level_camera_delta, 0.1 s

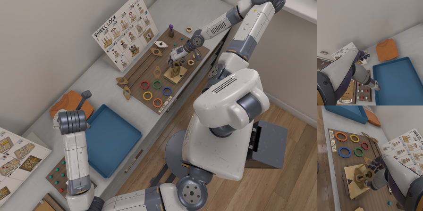R 80 927 596, 0 100 0, -99 0 -15, 39, tips 15 20 124, 21 74 125, 4 75 125, -12 69 122, -27 71 110. L -371 697 180, 0 100 0, 94 0 -35, 96, tips 15 12 123, 21 -106 124, 4 -106 125, -13 -107 122, -28 -104 102. Base. Camera 1880, -3 94 33, 100 3 0

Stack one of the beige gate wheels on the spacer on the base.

R500510500500500500486t501506499i500496500m500498500r500500500 L500500500
